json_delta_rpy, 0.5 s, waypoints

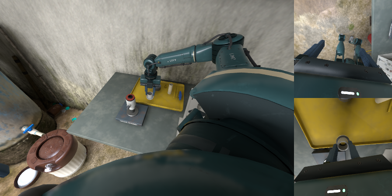R 431 -428 859, 0 0 -100, -79 -61 0, 33. L 313 162 1096, 0 0 -100, 0 -100 0, 110. Base. Head -45 46. Camera 86 -57 1340, 49 -49 -72, -71 -71 0

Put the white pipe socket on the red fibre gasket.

{"right": {"position": {"x": 1.6, "y": 90.0, "z": 118.8}, "rotation": {"roll": 0.0, "pitch": 0.2, "yaw": 0.0}, "grip": 0.00}, "left": {"position": {"x": 0.1, "y": 0.1, "z": -0.1}}, "base": {"forward": -0.1, "left": 0.0, "turn_left": 0.0}}
